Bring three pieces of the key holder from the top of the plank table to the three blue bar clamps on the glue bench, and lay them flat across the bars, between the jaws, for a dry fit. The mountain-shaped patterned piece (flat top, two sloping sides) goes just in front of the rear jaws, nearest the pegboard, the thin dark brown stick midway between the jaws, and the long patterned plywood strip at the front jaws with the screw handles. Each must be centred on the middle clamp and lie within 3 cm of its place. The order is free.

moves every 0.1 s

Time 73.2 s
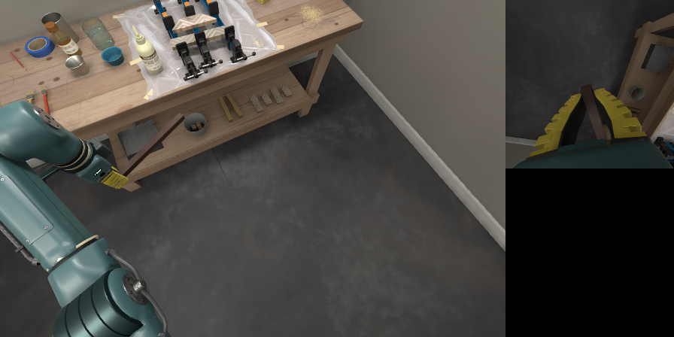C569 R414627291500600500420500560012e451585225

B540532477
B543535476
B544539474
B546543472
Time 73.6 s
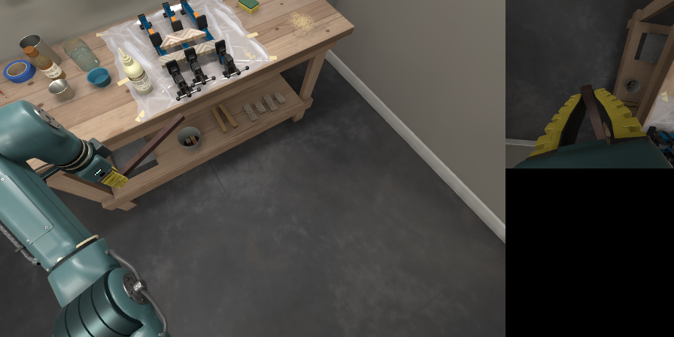C569 R414627291500600500420500560012e452585224

B548545470
B549548469
B550551469
B550553468
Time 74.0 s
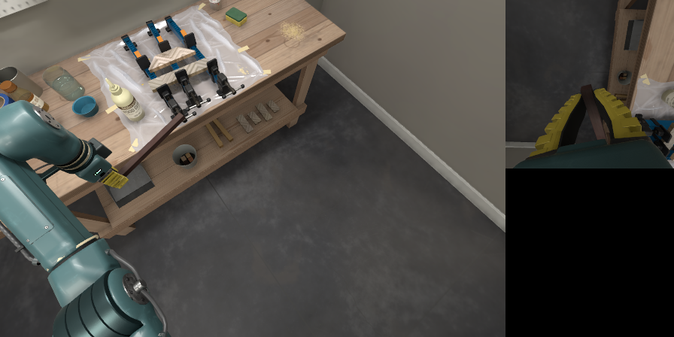C569 R414627291500600500420500560012e452585224

B549556467
B548558467
B547559467
B546559467
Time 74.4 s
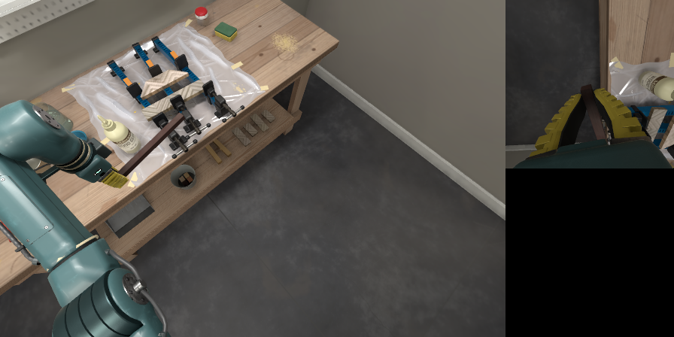C569 R414627291500600500420500560012e452585224

B544559467
B541560468
B538560469
B536558470
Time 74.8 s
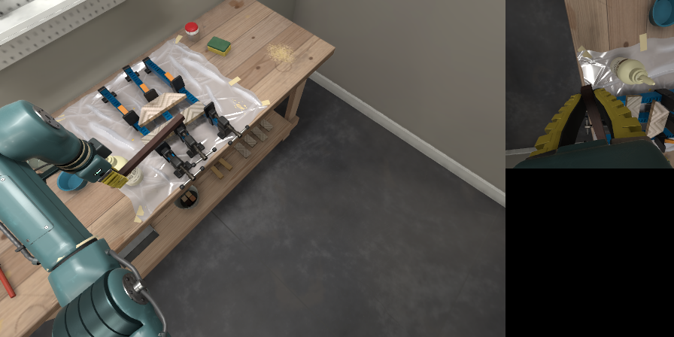C569 R413627291500600500420500560012e453585225

B533556471
B530554473
B527551474
B524548476
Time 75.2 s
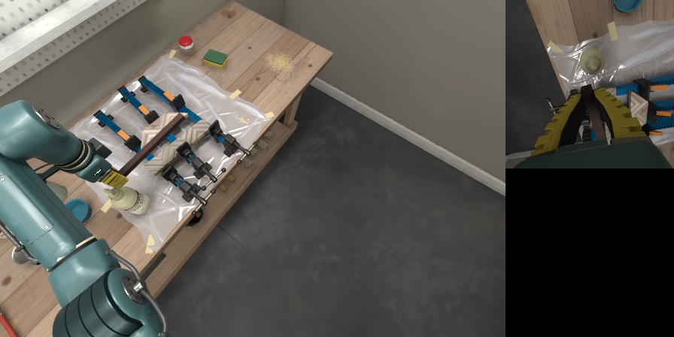C569 R414627291500600500420500560012e450585228

B521545478
B519541480
B517536482
B514531484
